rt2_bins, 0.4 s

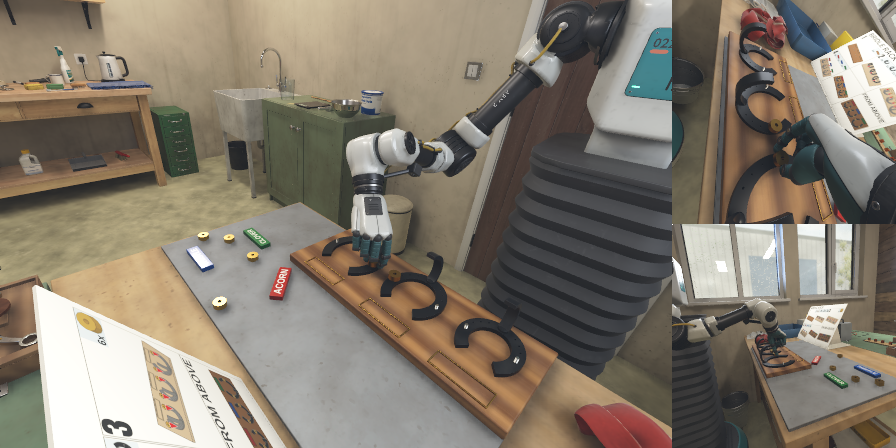R 452 -294 52, 0 0 -100, 63 78 0, 2, tips 2 34 124, 25 58 125, 6 44 69, -9 40 63, -22 39 56. Base. Camera 910 15 447, -64 -59 -50, -70 71 5

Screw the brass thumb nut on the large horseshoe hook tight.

0 128 128 128 128 128 128 255 131 128 127 123 129 129 128 128 128 128 128 128 128 128 128 128 128 128
